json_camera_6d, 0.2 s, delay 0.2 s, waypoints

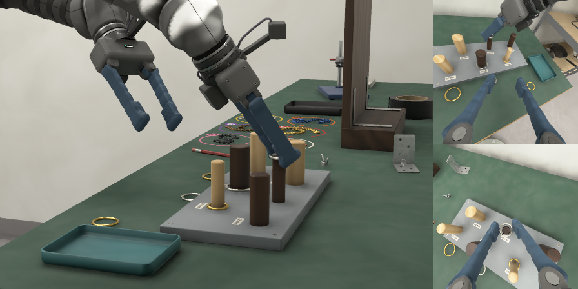R 96 9 1069, 55 75 36, 29 24 -93, 31. L -96 -42 1154, 45 76 -46, -73 2 -68, 50. Camera 332, 0 -98 -21
{"right": {"position": [0.096, 0.009, 1.069], "rotation": [0.783, -0.616, 0.085, 0.289, 0.239, -0.927], "gripper": 0.031}, "left": {"position": [-0.096, -0.042, 1.154], "rotation": [0.508, -0.647, -0.568, -0.733, 0.022, -0.680], "gripper": 0.050}}

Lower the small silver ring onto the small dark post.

{"right": {"position": [0.095, 0.044, 1.077], "rotation": [0.824, -0.556, 0.108, 0.286, 0.244, -0.927], "gripper": 0.023}, "left": {"position": [-0.096, -0.041, 1.155], "rotation": [0.509, -0.647, -0.569, -0.733, 0.022, -0.680], "gripper": 0.050}}
